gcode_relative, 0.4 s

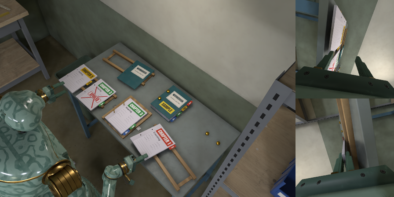R 449 -273 51, 97 -21 -15, -15 2 -99, 8. L 388 415 85, 99 1 -15, 15 1 99, 68. Base. Camera 62 -676 1353, 42 42 -81, 71 -70 1

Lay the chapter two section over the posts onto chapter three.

T1 G91 G1 X0.0 Y0.0 Z0.0 A0.0 B0.0 C0.0 S0.0
T2 G91 G1 X1.5 Y40.0 Z-18.3 A-0.5 B0.4 C0.3 S68.3
